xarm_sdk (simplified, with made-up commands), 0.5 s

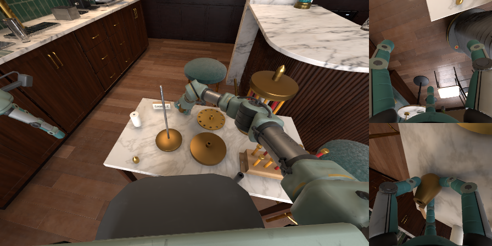R 717 -31 29, 44 21 -87, -76 60 -24, 42, tips 0 -30 146, 24 14 146, -26 15 146. L 333 400 317, 0 0 -100, 0 -100 0, 142, tips 0 82 147, 71 -41 147, -71 -41 147. Base. Camera 102 -2 615, 64 -4 -76, -6 -100 0
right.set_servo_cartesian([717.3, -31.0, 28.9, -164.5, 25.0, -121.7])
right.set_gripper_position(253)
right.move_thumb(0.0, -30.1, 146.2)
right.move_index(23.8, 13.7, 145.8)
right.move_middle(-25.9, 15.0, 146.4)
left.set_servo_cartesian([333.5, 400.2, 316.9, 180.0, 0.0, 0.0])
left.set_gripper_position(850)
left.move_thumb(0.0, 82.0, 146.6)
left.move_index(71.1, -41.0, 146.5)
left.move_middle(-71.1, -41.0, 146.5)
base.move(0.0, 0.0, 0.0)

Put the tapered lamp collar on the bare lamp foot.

right.set_servo_cartesian([713.8, -29.7, 76.3, -164.6, 24.9, -121.8])
right.set_gripper_position(159)
right.move_thumb(0.0, -19.9, 143.4)
right.move_index(13.8, 8.2, 142.3)
right.move_middle(-12.8, 7.2, 141.6)
left.set_servo_cartesian([334.2, 400.3, 316.7, 179.9, 0.1, 0.0])
base.move(0.1, 0.1, 0.0)
